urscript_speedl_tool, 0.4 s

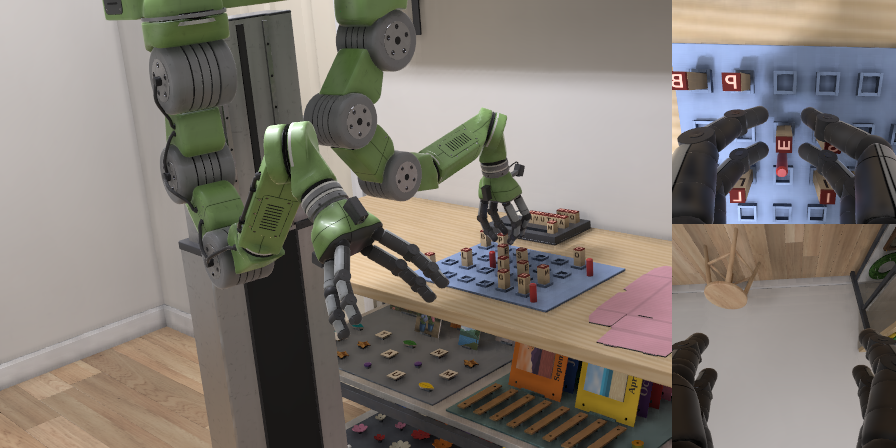R 25 435 1105, 45 71 -55, 77 0 63, 126, tips 18 -74 147, 18 74 147, -18 74 147, -18 -74 147. L 317 647 1996, 13 98 12, 66 0 -75, 27, tips 18 22 147, 18 -22 147, -18 -22 147, -18 22 147. Base. Camera 1518, -3 28 96, 99 10 0

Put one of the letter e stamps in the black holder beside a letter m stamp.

speedl(in_tool([0.000, 0.000, 0.000, 0.00, 0.00, 0.00]), a=5) # right
rq_move(0) # right
set_thumb([0.000, 0.000, 0.000]) # right
set_index([0.000, 0.000, 0.000]) # right
set_middle([0.000, 0.000, 0.000]) # right
set_ring([0.000, 0.000, 0.000]) # right
speedl(in_tool([-0.005, 0.001, 0.040, 0.01, 0.00, -0.02]), a=5) # left
rq_move(237) # left
set_thumb([0.000, -0.026, 0.000]) # left
set_index([0.000, 0.025, 0.000]) # left
set_middle([0.000, 0.021, 0.000]) # left
set_ring([0.000, -0.023, 0.000]) # left
set_base([0.000, 0.000, 0.000])
